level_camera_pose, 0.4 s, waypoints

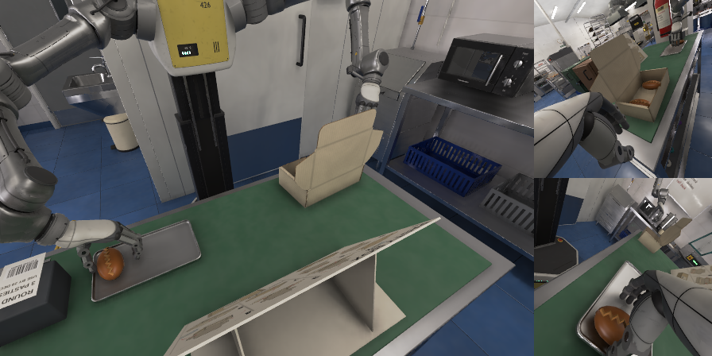R -389 528 359, 4 100 -8, 86 1 52, 78, tips 10 0 133, 25 94 135, 6 94 135, -11 94 131. L 334 421 868, -19 98 -6, 13 8 99, 29, tips 15 -28 134, 25 -73 136, 6 -73 136, -11 -74 131. Base. Camera 1420, -1 62 78, 100 2 0
R403632340504600492586501552078t500500500i500500500m500500500r500500500 L584605467481598494513508599029t500500500i500500500m500500500r500500500 B500500500

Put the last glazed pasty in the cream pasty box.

R404633340504600493586500552060t502516500 L584605467481598493513509599029m500501500 B500499500
